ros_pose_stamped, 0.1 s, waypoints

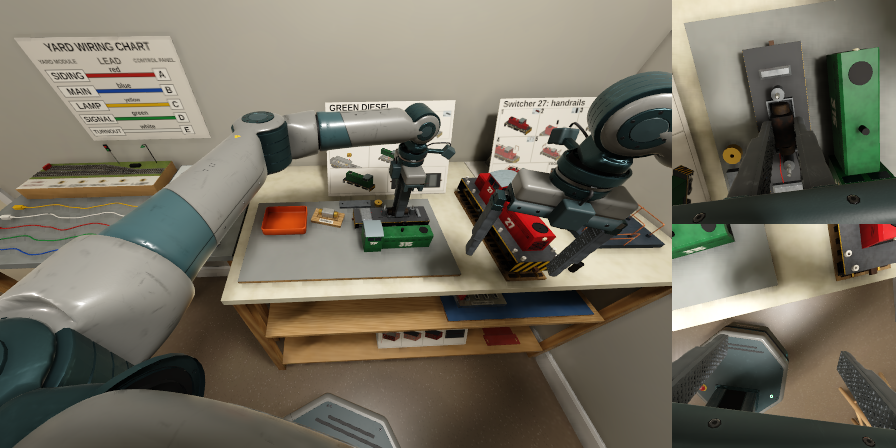R 486 -193 192, 0 0 -100, 0 -100 0, 128. L 692 26 63, 0 -1 -100, -93 -38 0, 23. Camera 132 25 561, 64 23 -73, 33 -94 0
right_pose: {position: {x: 0.4860, y: -0.1931, z: 0.1924}, orientation: {x: -1.000, y: 0.000, z: 0.001, w: 0.000}}
right_gripper: {position: 0.1280}
left_pose: {position: {x: 0.6917, y: 0.0256, z: 0.0633}, orientation: {x: 0.830, y: -0.558, z: 0.002, w: 0.003}}
left_gripper: {position: 0.0232}

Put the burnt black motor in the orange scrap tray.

right_pose: {position: {x: 0.4859, y: -0.1930, z: 0.1924}, orientation: {x: -1.000, y: 0.000, z: 0.001, w: 0.000}}
left_pose: {position: {x: 0.6917, y: 0.0256, z: 0.0933}, orientation: {x: 0.832, y: -0.555, z: 0.004, w: 0.001}}
left_gripper: {position: 0.0004}
